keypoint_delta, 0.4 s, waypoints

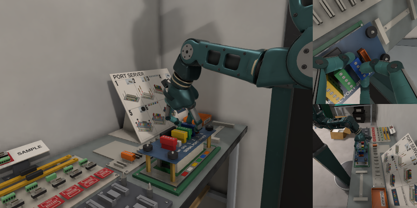R 103 206 628, 30 86 41, 95 -25 -16, 26, tips 0 -30 151, -1 0 139, -29 17 152. Base. Camera 320, -1 22 98, 100 3 0

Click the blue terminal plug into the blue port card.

R501516501512498494485505499t500526489i500500500m535480481 B500500500
